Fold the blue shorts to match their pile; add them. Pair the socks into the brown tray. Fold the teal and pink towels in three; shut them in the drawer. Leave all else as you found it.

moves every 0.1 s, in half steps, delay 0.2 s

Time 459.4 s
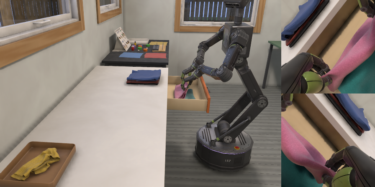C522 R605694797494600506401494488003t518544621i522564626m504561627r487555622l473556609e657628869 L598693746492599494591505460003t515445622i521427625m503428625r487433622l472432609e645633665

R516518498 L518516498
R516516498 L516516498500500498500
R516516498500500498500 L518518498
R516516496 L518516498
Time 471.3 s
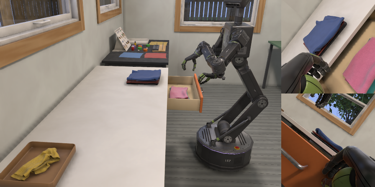C522 R640699801431569480434428480006t515536625i521557626m504557625r487558622l473560610e692636876 L598647743497600493591500460055t515488624i521419625m504418625r487418622l473416610e632618663

R466500506r500503500
R468498505500504502500
R466498506500504502500
R466500504498504502500
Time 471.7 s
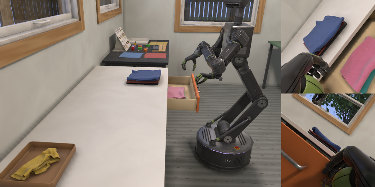C522 R633699802429568482435426482006t515536625i521557626m504557625r488558622l473560610e689637875 L598647743497600494591500460055t515488624i521419625m504418625r487418622l473416610e632618663

R466500504498504502500
R466500506498504502500r499504501
R466500506499504504500
R468498505501504504500
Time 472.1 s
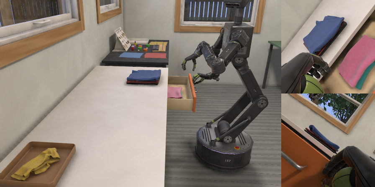C522 R626699803427566484436425485006t515536625i521557626m504557625r488558621l473560610e687638874 L598647743497600494591500460055t515488624i521419625m504418625r487418622l473416610e631618663

R468498505500504502500r499503501
R466498504498504502500
R466500504498506502500r499502502e479504490
R468500505
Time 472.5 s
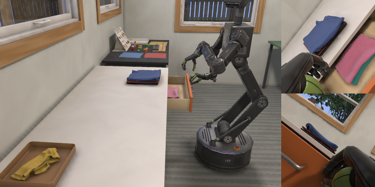C522 R619699804425564486437423487006t515536625i521557626m504557625r487558621l473560610e685639872 L598647743497600494591500460055t515488624i521419625m504418625r487418622l473416610e631618663

R468500505500504502500
R470500505498504502500
R470500505498504502500
R470500505500504502500r500503500
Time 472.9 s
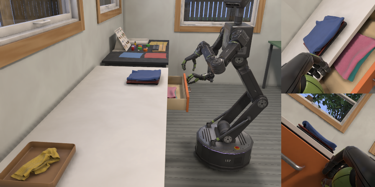C522 R613699804423563488438422490006t515536625i521557626m504557625r487558622l473560610e682640870 L598647743497600494591500460055t515488624i521419625m504418625r487418622l473416610e632618663

R468500505501504504500
R470498505
R470498505498502502500
R470498505498504502500r500502501
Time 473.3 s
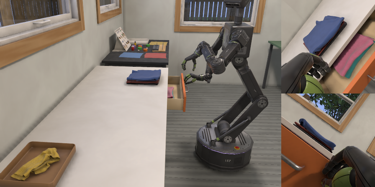C522 R606700805421561490440421491006t515536625i521557626m504557625r487558621l473560610e679641868 L598647743497600494591500460055t515488624i521419625m504418625r487418622l473416610e632618663

R468498505500504502500
R468498505500504502500
R470500505500504502500m500502501
R470500505499504504500
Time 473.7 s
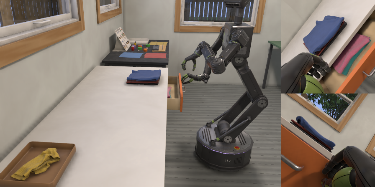C522 R600700806420560492441420493006t515536625i521557626m504556625r488558622l473560610e677642866 L598647743497600494591500460055t515488624i521419625m504418625r487418622l473416610e632618663

R470500505
R470498505500504502500
R470498505500504502500
R470498505500504502500
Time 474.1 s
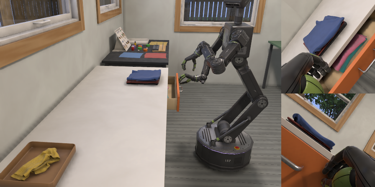C522 R593700806419558494442418495006t515536625i521557626m504557625r488559622l473560610e674643863 L598647743497600494591500460055t515488624i521419625m504418625r487418622l473416610e632618663

R470498505498504502500m499502501
R472500504498504502500r499501500
R477500505m499503501e482498492
R482498504
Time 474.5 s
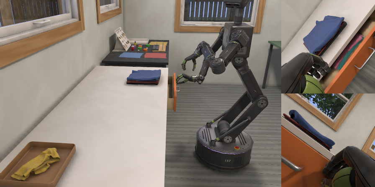C522 R587700807417556496444417497006t515536625i521557626m504557625r488559622l473560610e672644860 L598647743497600494591500460055t515488624i521419625m504418625r487418622l473416610e632618663

R484498504r501499500
R486498503m500503501
R486498503
R486498503r500499500
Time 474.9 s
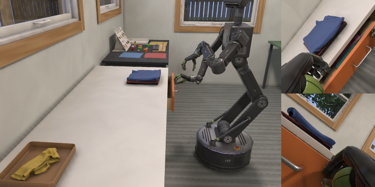C522 R583700807417556497444417497006t515536625i521557626m504557625r487559622l473560610e669644858 L598647743497600494591500460055t515488624i521419625m504418625r487418622l473416610e631618663

R484498502m500503501
R486498501
R490498502m500503501
hold
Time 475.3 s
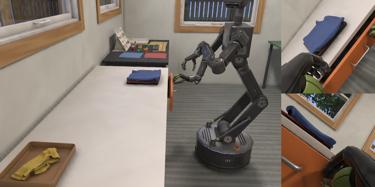C522 R580700808417556497444417497006t515536625i521557626m504557625r488558622l473560610e667644857 L598647743497600494591500460055t515488624i521419625m504418625r487418622l473416610e631618663

R500498500m500504501
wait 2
R498498500
R494498501
R490498500
R490498500
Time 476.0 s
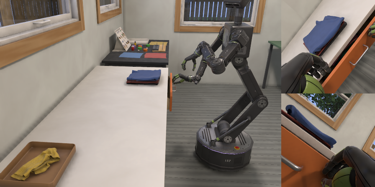C522 R579700808417556497444417497006t515536625i521557626m504557625r488558622l473560610e667644857 L598647743497600494591500460055t515488624i521419625m504418625r487418622l473416610e631618663

R492498502
R492498502
R492498502
R492498502
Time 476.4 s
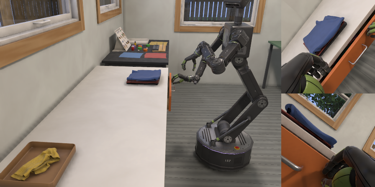C522 R577700808417556497444417497006t515536625i521557626m504557625r488558622l473560610e666643856 L598647743497600493591500460055t515488624i521419625m504418625r487418622l473416610e631618663

R492496500
R492496500
R492498502m500503502
R490498502
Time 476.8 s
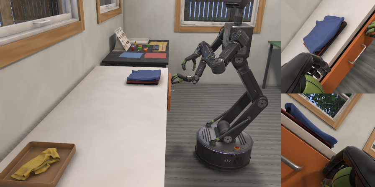C522 R576700808417556497444417497006t515536625i521557626m504557625r488558622l473560610e665643856 L598647743497600494591500460055t515488624i521419625m504418625r487418622l473416610e632618663

R490498500
R492498500
R492498502
R492498502
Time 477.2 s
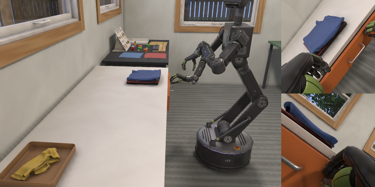C522 R574700809417556497444417497006t515536625i521557626m504558626r488558622l473560610e664643855 L598647743497600494591500460055t515488624i521419625m504418625r487418622l473416610e632618663

R492498502
R492498502
R490498502m500502500
R490498502
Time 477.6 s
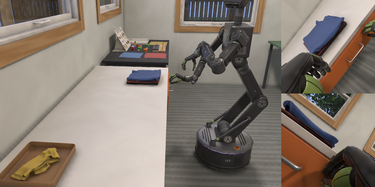C522 R572700809417556497444417497006t515536625i521557626m504558626r488558622l473560610e663643855 L598647743497600494591500460055t515488624i521419625m504418625r487418622l473416610e631618663

R492498502
R492498502
R492498500m499503501
R492498500
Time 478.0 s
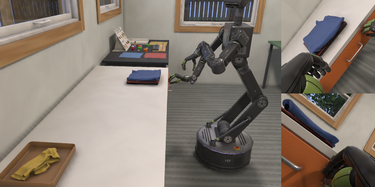C522 R571700809417556497444417497006t515536625i521557626m504557625r488558622l473560610e662643854 L598647743497600494591500460055t515488624i521419625m504418625r487418622l473416610e632618663

R492498502
R491498504
R491498504
R489500505
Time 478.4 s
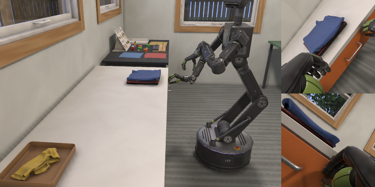C522 R569700809417556497444417497006t515536625i521557626m504557625r488558622l473560610e661643853 L598647743497600494591500460055t515488624i521419625m504418625r487418622l473416610e632618663

R485500506
R500500502500500500500m500505503
Rm500507504r500502500
Rr500501500
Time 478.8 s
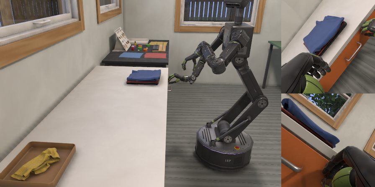C522 R568699809417555497445417497005t515536625i521557626m504554624r488556621l473560610e661643853 L599647743497600494591501460055t515488624i521419625m504418625r487418622l473416610e632618663

hold
hold
hold
R515494501500500498500t500494500i500506500m500512501r500506500l500506500 Lt500507500i500493500m500493500r500493500l500493499
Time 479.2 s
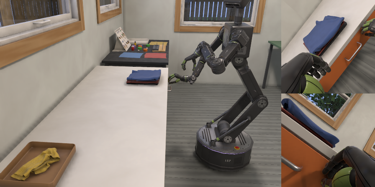C522 R569700809417555497445417497006t515536625i521557626m504557626r488558622l473560610e661643853 L598647743497600494591500460055t515488624i521419625m504418625r487418622l473416610e631618663

R533490501499498496500t500482500i500516500m500521500r500515500l500516500 Lt500519500i500481500m500481500r500483499l500486496
R545490498t500471500i500523500m500529498r500528500l499523501 Lt500521499i500481500m500478500r501480500l500484494
R548490495500500498500t500465500i500535500m500527500r500528501l498528497 Lt500516498m500484500l500489495
R546488496500500498500t501471499i500533499m500528500r500532500l500526493 Li500493498r500493500l499494497
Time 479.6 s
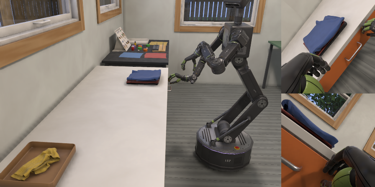C522 R572699809417556496444417497022t515529625i521564626m504569627r488565622l472567610e663643856 L598647743497600494591500460072t515497625i521410626m504410626r487410622l473409608e631618663

R544484496499500496500t501481497m500518499l501519492 Li500496499r500495500
R539470499500498490500
R535454500502496481500r500503499 Ll500499500
R535444500503496479500i500501500e515460556
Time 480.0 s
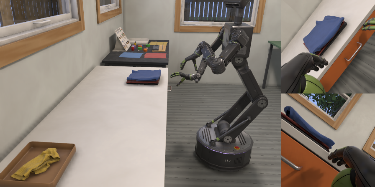C522 R582697809419558496442419498096t515491624i521603625m504604626r487604623l472601604e669642861 L598647743497600494591500460096t515512623i521395624m504394626r488395622l472398603e632618663

R535442500503496479500e510458551 Ll500499499
R535444500501496477500e511460547
R534444498501496477500e509460541
R536444498503496479500 Ll501501501
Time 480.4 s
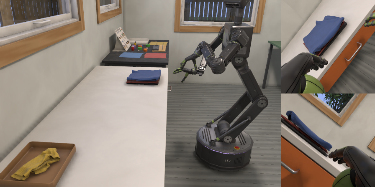C522 R590686809429570496430429494096t515488623i521606624m504606625r487606622l473602604e673634873 L598647743497600494591500460096t515513623i521394624m504394626r488393622l472397603e632618663

R533442501503496479500
R519440502504494474500 Ll500501501
R502436502506492472500 Ll499499499
R496434501505492470500e464440523
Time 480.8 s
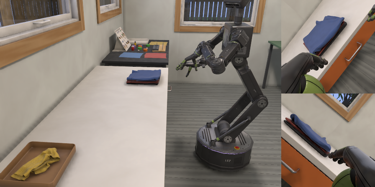C522 R598675809442581495419442491096t515488623i521606624m504607625r487607622l473602604e675626881 L598647743497600493591500460096t515513623i521394624m504394626r488393622l472397603e632618663

R496434501507492470500
R498434500507492470500
R500436500507492470500
R500434500507492468500
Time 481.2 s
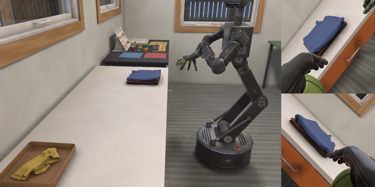C522 R598661809461592497409462483096t515488623i521606624m504607625r487607622l473602603e668614886 L598647744497600493591500460096t515513623i521394624m504394626r488393622l472399604e632618663

R498438500505492470500
R500462500504494483500
R502486500501498494500
R504498499
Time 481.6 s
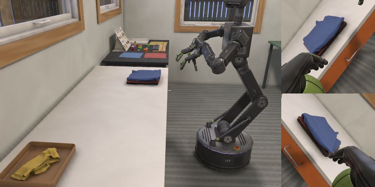C522 R598648810483599501404484476096t515488623i521606624m504607625r487607622l473602603e660602887 L598647743497600493591500460096t515513623i521394624m504394626r488393622l472399604e632618663

hold
hold
hold
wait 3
R503498497 L502498498
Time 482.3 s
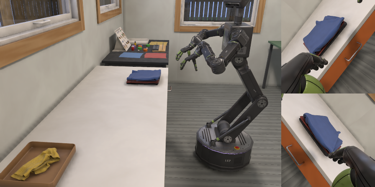C522 R598646810486599501404487475096t515488623i521606624m504607625r487607622l473603603e660601887 L598647743497600493591500460096t515513623i521394624m504394626r488393622l472399604e632618663

hold
hold
hold
hold
hold
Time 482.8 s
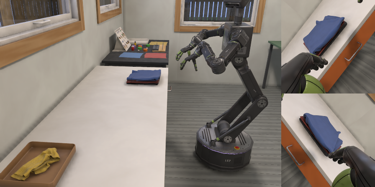C522 R598646810486599501404487475096t515488623i521606624m504607625r487607622l473603603e660601887 L598647743497600493591500460096t515513623i521394624m504394626r488393622l472399604e632618663

hold
hold
hold
hold
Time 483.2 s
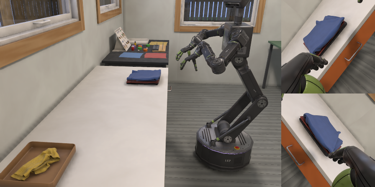C522 R598646810486599501404487475096t515488623i521606624m504607625r487607622l473603603e660601887 L598647743497600493591500460096t515513623i521394624m504394626r488393622l472399604e632618663

hold
hold
hold
hold
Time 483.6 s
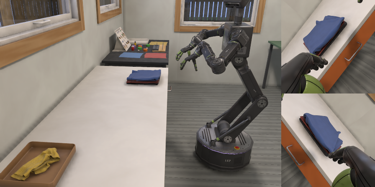C522 R598646810486599501404487475096t515488623i521606624m504607625r487607622l473603603e660601887 L598647743497600493591500460096t515513623i521394624m504394626r488393622l472399604e632618663

done
